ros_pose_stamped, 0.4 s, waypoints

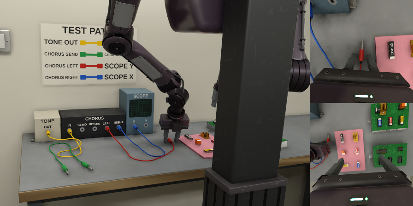R 371 -260 181, 24 1 -97, 0 -100 0, 110. L 454 -58 16, 37 -5 -93, -14 -99 0, 35. Base. Camera -706 473 440, 91 -36 -21, -36 -93 4
right_pose: {position: {x: 0.3710, y: -0.2604, z: 0.1812}, orientation: {x: -0.992, y: -0.001, z: -0.123, w: 0.003}}
right_gripper: {position: 0.1100}
left_pose: {position: {x: 0.4539, y: -0.0581, z: 0.0156}, orientation: {x: 0.979, y: -0.071, z: 0.189, w: 0.014}}
left_gripper: {position: 0.0355}
base: {forward: 0.0000, left: 0.0000, turn_left: 0.000}

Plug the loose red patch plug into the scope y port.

right_pose: {position: {x: 0.3708, y: -0.2604, z: 0.1813}, orientation: {x: -0.992, y: -0.001, z: -0.123, w: 0.002}}
left_pose: {position: {x: 0.4537, y: -0.0582, z: 0.0155}, orientation: {x: 0.979, y: -0.071, z: 0.190, w: 0.014}}
left_gripper: {position: 0.0005}
base: {forward: 0.0003, left: 0.0000, turn_left: -0.001}
